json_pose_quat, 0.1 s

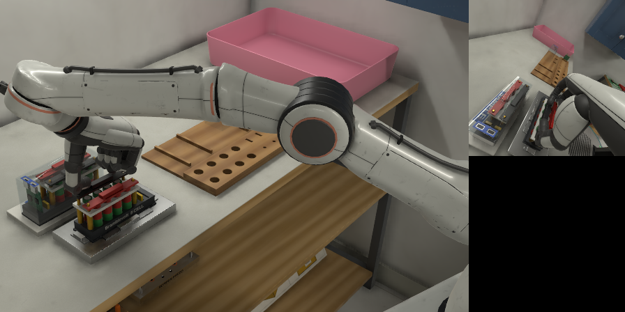R 645 417 883, 10 2 -99, 30 -95 1, 26, tips 24 33 155, 24 97 157, 9 64 89, -14 61 79, -31 59 72. Camera -343 787 1604, 70 -47 -54, -54 -84 4
{"arm": {"position": [0.645, 0.417, 0.883], "rotation": [0.003, -0.987, -0.150, -0.052], "gripper": 0.026, "thumb": [0.024, 0.033, 0.155], "index": [0.024, 0.097, 0.157], "middle": [0.009, 0.064, 0.089], "ring": [-0.014, 0.061, 0.079], "little": [-0.031, 0.059, 0.072]}}

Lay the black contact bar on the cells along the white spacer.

{"arm": {"position": [0.645, 0.417, 0.879], "rotation": [0.003, -0.987, -0.151, -0.052], "gripper": 0.011, "thumb": [0.024, 0.039, 0.153], "index": [0.025, 0.091, 0.154], "middle": [0.009, 0.063, 0.090], "ring": [-0.014, 0.062, 0.079], "little": [-0.030, 0.059, 0.072]}}
